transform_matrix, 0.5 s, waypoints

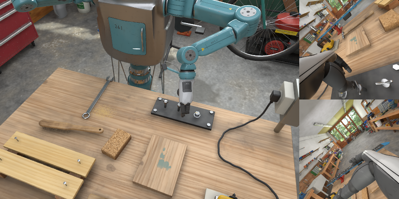R 448 -10 1339, 33 93 -14, 93 -35 -10, 96, tips 15 -12 123, 21 106 124, 4 106 125. L 471 377 917, 0 0 -100, -92 -39 0, 15, tips 9 -26 124, 15 -68 125, 7 -43 74. Camera 1059 448 1609, -64 -23 -74, -34 94 0
right matrix: 0.144 0.932 0.333 0.448 0.091 -0.348 0.933 -0.010 0.985 -0.104 -0.135 1.339; gripper: 0.096; thumb: 0.015 -0.012 0.123; index: 0.021 0.106 0.124; middle: 0.004 0.106 0.125
left matrix: 0.388 -0.922 0.000 0.471 -0.922 -0.388 -0.002 0.377 0.002 0.001 -1.000 0.917; gripper: 0.015; thumb: 0.009 -0.026 0.124; index: 0.015 -0.068 0.125; middle: 0.007 -0.043 0.074

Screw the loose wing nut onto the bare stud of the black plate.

right matrix: 0.143 0.931 0.335 0.448 0.090 -0.349 0.933 -0.011 0.986 -0.103 -0.133 1.339
left matrix: 0.552 -0.834 0.004 0.472 -0.834 -0.552 0.004 0.370 -0.001 -0.005 -1.000 0.927; gripper: 0.012; thumb: 0.018 -0.028 0.124; index: 0.015 -0.068 0.126
